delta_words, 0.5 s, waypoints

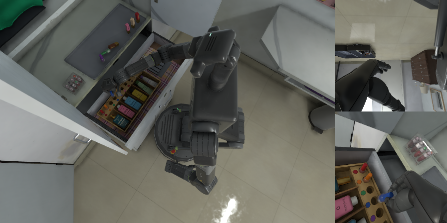R -296 1142 478, 1 100 0, -100 1 -5, 3, tips 15 33 124, 16 59 125, 7 45 63, -10 42 56, -22 42 51. L 327 1260 -12, 94 -34 11, -35 -80 50, 96, tips 15 12 123, 21 -106 124, 4 -106 125, -13 -107 122, -28 -104 102. Base. Camera 1815, 7 95 29, 100 -7 0

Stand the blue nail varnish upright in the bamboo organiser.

R right 4 down 21 near 6 tipaway 0 close 3t502516495i502484494m500500500r500501499l500500500 L right 0
